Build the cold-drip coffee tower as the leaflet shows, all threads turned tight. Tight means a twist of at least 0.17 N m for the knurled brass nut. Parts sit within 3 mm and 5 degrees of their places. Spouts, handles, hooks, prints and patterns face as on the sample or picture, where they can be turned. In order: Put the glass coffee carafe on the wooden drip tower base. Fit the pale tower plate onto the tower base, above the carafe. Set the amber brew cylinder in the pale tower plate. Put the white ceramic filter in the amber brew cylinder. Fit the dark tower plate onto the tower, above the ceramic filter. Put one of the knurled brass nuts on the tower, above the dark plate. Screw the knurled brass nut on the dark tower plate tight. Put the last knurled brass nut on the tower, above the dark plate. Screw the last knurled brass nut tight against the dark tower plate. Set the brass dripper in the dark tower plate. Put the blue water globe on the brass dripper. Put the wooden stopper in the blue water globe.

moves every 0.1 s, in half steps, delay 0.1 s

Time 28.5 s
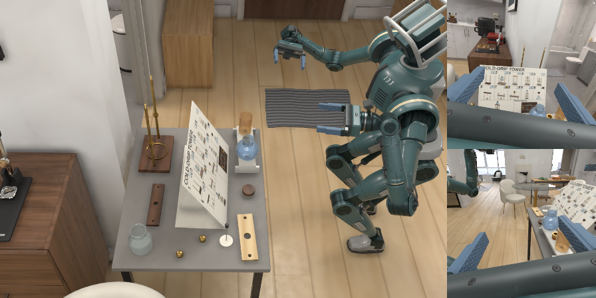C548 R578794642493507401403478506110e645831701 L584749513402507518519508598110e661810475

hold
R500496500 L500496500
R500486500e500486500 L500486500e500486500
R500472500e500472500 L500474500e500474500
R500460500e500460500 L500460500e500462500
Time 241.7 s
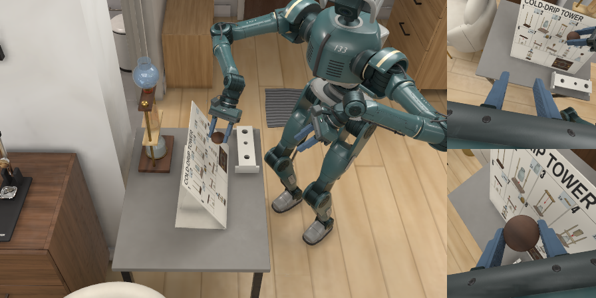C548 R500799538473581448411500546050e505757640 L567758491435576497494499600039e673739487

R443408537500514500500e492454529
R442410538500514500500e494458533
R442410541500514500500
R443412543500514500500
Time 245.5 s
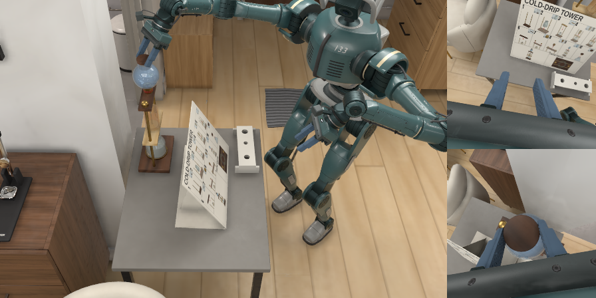C548 R436738570452581466442500582050e506726641 L567758491435576497494499600039e673739487

R501492501500500500500
R501488501
hold
R503492500
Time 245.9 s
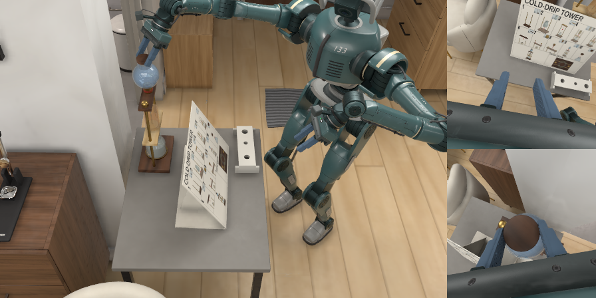C548 R436738570452581466442500582050e506725641 L567758491435576497494499600039e673739487

hold
R500496500
hold
hold
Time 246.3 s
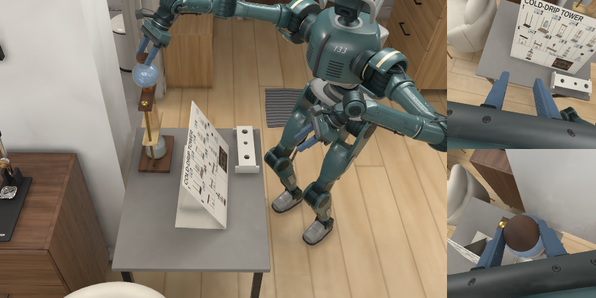C548 R436737570452581466442500582050e506725641 L567758491435576497494499600039e673739487

R501502499
R501504499
R500506500
R500506500500500500520
hold
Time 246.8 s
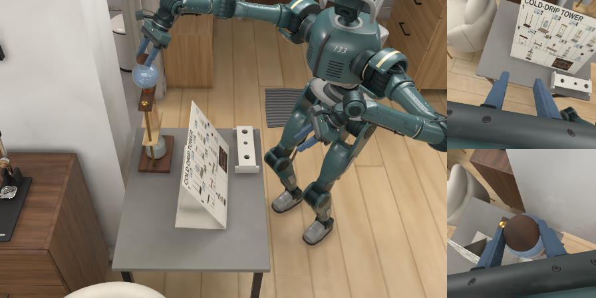C548 R436738570452581466442500582050e506725641 L567758491435576497494499600039e673739487

hold
hold
hold
hold
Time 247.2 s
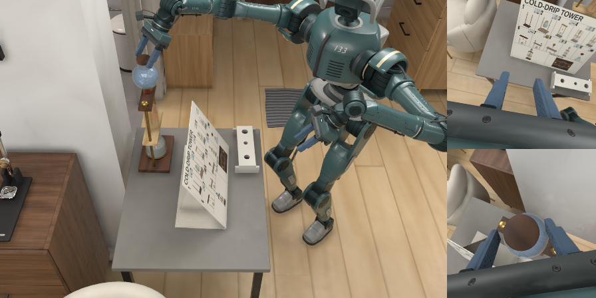C548 R436738570452581466442500582070e506726641 L567758491435576497494499600039e673739487

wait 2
R504494504
R510484507
R520466514
R530454520
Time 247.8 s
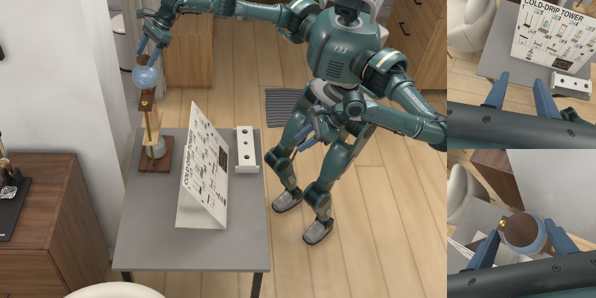C548 R438736571452581466442500582070e506725642 L567758491435576497494499600039e673739487

R542454529500502500500
R552462538
R564478546
R572492552
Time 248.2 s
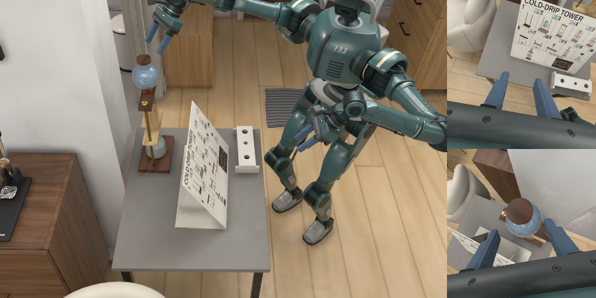C548 R447727577451581466443500582070e506722649 L567758491435576497494499600039e673739487

R569500549500498500500e502508574
R559502542
R542504529
R525504518
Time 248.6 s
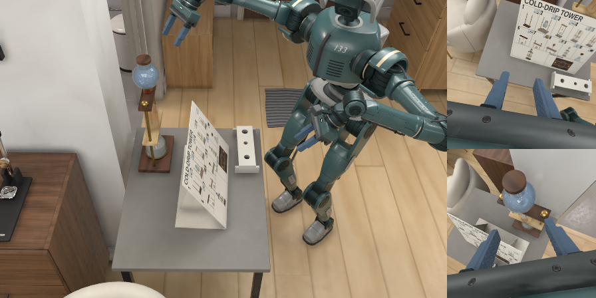C548 R461727587451580466442500582070e506724664 L567758491435576497494499600039e673739487

R510502507
hold
hold
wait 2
R500510497499502501466
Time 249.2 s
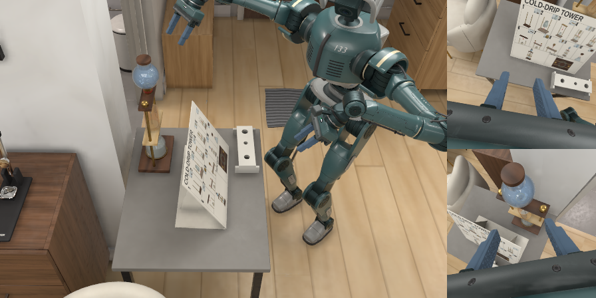C548 R463727589451580466442500582070e507725667 L567758491435576497494499600039e673739487

R500524494499506504500
R500546489499514507500
R498564482497520511500
R497584477495524514500
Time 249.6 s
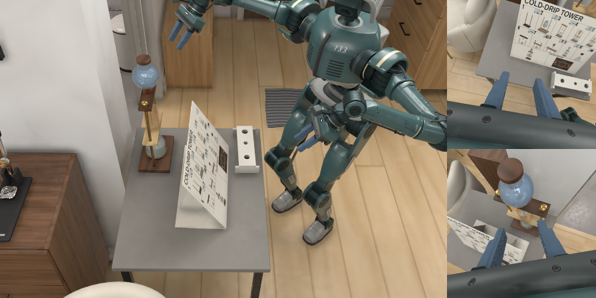C548 R463734587446578469448499586044e506727668 L567758491435576497494499600039e673739487

R498598476495528517500
R496604475493528519500
R495606473495528517500
R488604475495528517500e492534468
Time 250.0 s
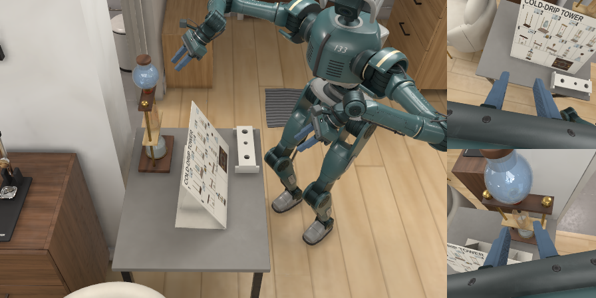C548 R462754581431569478467497594036e505735666 L567758491435576497494499600039e673739487

R480600475493526519500
R462592473492520523500
R448584470492514529500
R443568473492510529500
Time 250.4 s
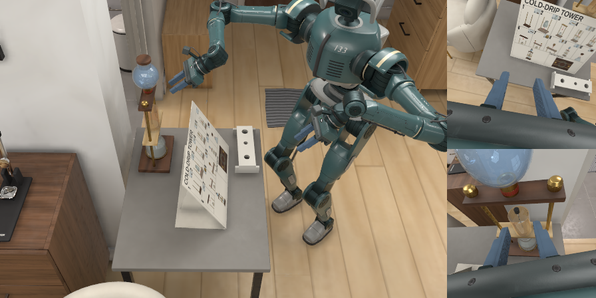C548 R456775576419557488484497599036e503743658 L567758491435576497494499600039e673739487

R446552476492506526500
R460532484495502520500
R477520489496500513500
R487508496
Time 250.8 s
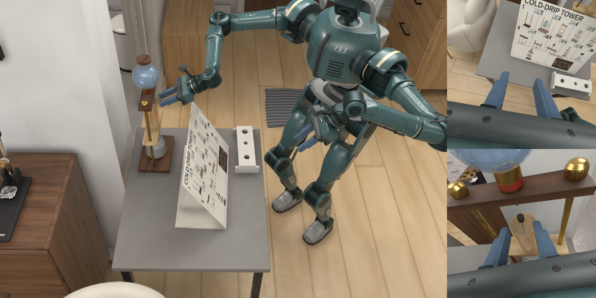C548 R446785571410542489488499599036e503751651 L567758491435576497494499600039e673739487

R496502499
hold
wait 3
R499498499
hold
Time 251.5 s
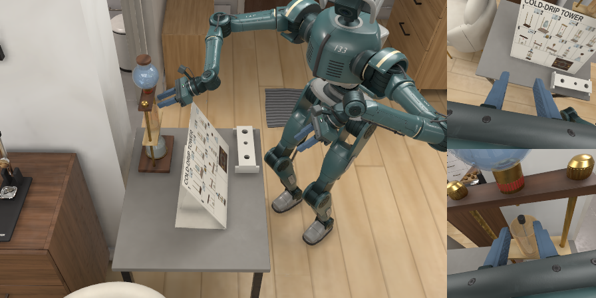C548 R445785571409541489488500599036e504752651 L567758491435576497494499600039e673739487

R500498500
hold
hold
R490506499
R477510498500502500500
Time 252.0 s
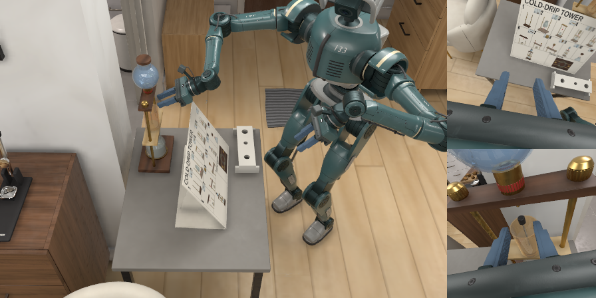C548 R445785571409541489488500599036e504752651 L567758491435576497494499600039e673739487

R465516497
R460518495
R463518495e501498484
R473514497e500492483
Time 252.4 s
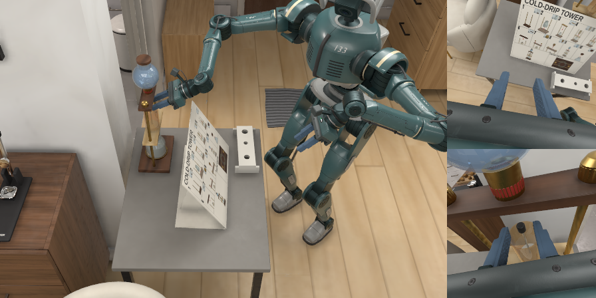C548 R437789570409541490489500599036e504754648 L567758491435576497494499600039e673739487

R484506499
hold
hold
R500500500501500501464
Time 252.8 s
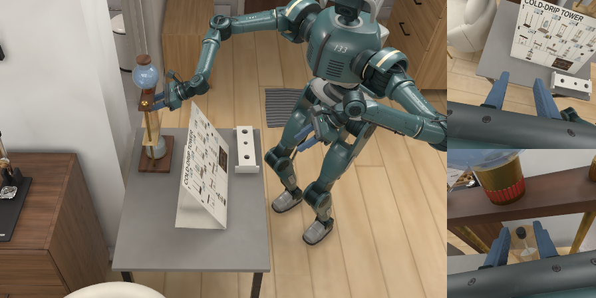C548 R435790570409541490489500599036e504753646 L567758491435576497494499600039e673739487

hold
R501500499500500500500
hold
hold
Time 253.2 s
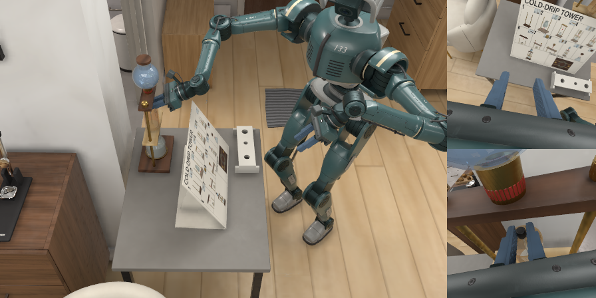C548 R435790570409540490489500599013e504753646 L567758491435576497494499600039e673739487

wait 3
R500498503
R500496503
R501498501
R501502501
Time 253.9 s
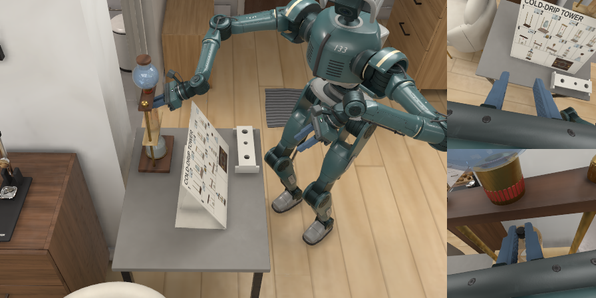C548 R435789570409540490489500599012e504753647 L567758491435576497494499600039e673739487

hold
hold
hold
R500500500500500500516
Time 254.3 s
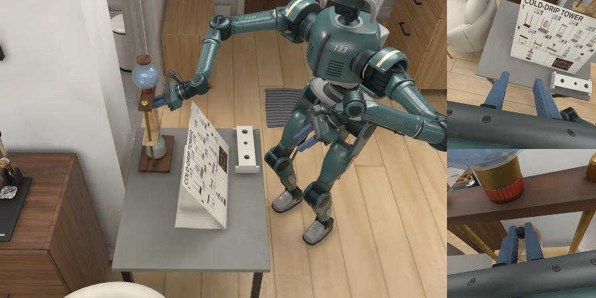C548 R435790570409540490489500599012e504753647 L567758491435576497494499600039e673739487

hold
hold
hold
hold
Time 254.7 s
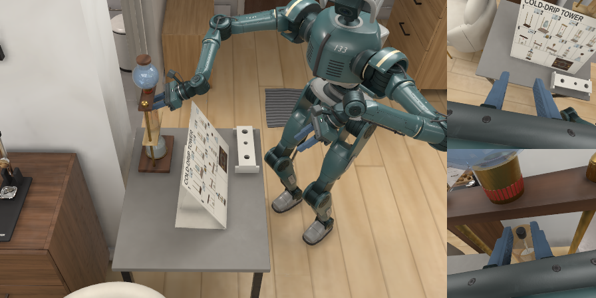C548 R435790570409540490489500599028e504753647 L567758491435576497494499600039e673739487

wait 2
R510496501
R524490504
R545478507
R564468508
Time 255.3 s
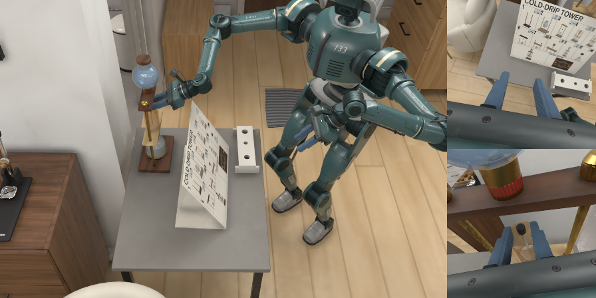C548 R438788571409540490489500599028e504752648 L567758491435576497494499600039e673739487

R578458505501496493500
R582454503502492483500
R576454504504490479500e498464526
R568462507505488480500
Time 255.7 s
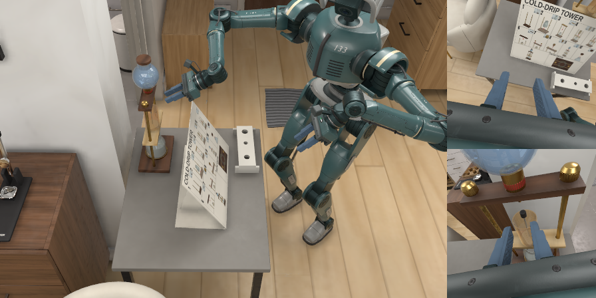C548 R455780572413547487485500599028e503749653 L567758491435576497494499600039e673739487

R550474506502490486500
R530484503501492490500
R513492501
hold
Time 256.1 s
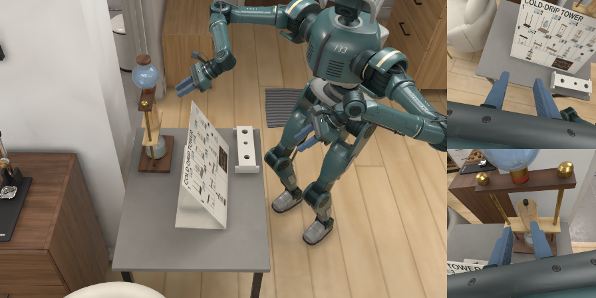C548 R464774573419555482478500598028e503744657 L567758491435576497494499600039e673739487

hold
R500502500
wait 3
R500502500
hold
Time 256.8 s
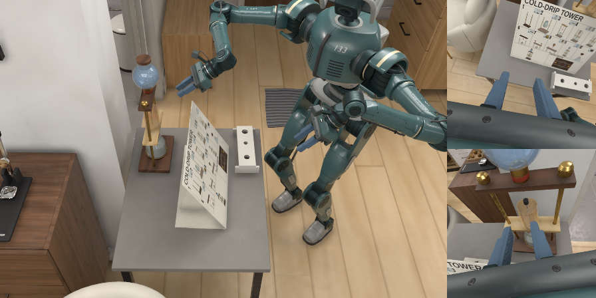C548 R464774573419555482478500598028e503744658 L567758491435576497494499600039e673739487

hold
hold
hold
hold
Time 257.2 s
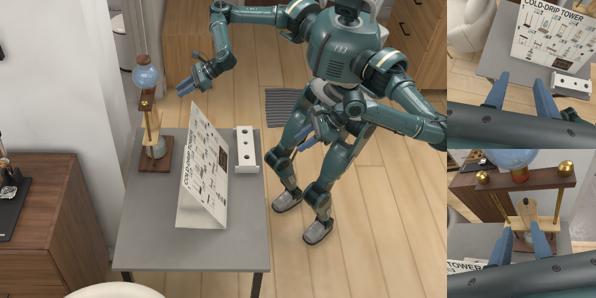C548 R464775573419555482478500598028e503744658 L567758491435576497494499600039e673739487

hold
hold
hold
hold
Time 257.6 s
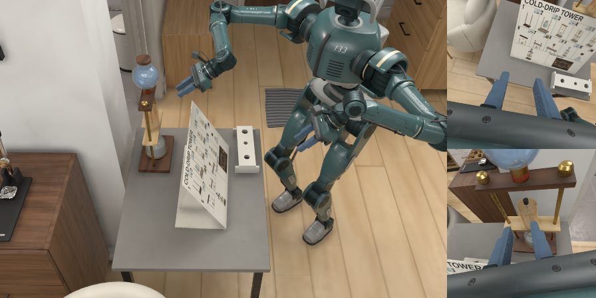C548 R464775573419555482478500598028e503744658 L567758491435576497494499600039e673739487

done
